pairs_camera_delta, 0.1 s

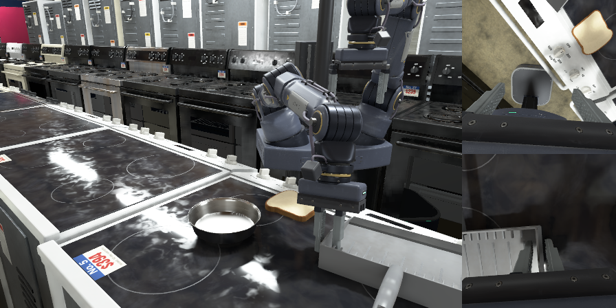R 176 168 635, -5 100 6, -83 -8 56, 20. L 312 -137 868, 1 94 33, -100 2 -4, 110. Camera 394, -1 -94 -33

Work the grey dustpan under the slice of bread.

R: position x=-1 y=+0 z=+0 grip=-20 | L: position x=+0 y=+0 z=+0 rotation rx=-0.1 ry=+0.0 rz=+0.0
